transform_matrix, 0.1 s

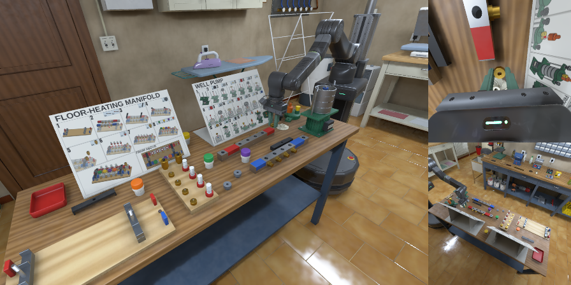R 783 -78 814, -1 0 -100, -15 -99 0, 24. Base. Camera 1655 383 1297, -59 -61 -52, -70 71 -4
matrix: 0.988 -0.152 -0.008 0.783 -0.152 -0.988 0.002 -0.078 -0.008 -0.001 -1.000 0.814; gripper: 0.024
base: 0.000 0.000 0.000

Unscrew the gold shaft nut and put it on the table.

matrix: 0.984 -0.176 -0.005 0.784 -0.176 -0.984 0.003 -0.080 -0.005 -0.002 -1.000 0.793; gripper: 0.000
